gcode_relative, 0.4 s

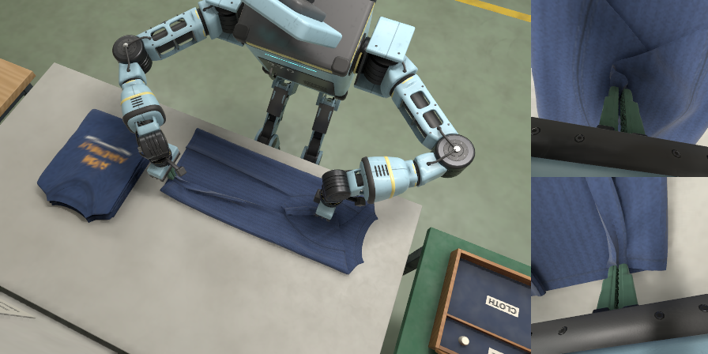R 553 -260 827, 0 1 -100, 100 0 0, 2. L 465 258 834, 0 0 -100, 100 -1 0, 5. Base. Camera 908 246 1980, -38 -17 -91, -41 91 0

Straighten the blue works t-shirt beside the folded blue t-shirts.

T1 G91 G1 X0.0 Y-0.1 Z6.5 A0.0 B0.0 C0.0 S38.2
T2 G91 G1 X0.1 Y0.0 Z5.9 A0.0 B0.0 C0.0 S37.8
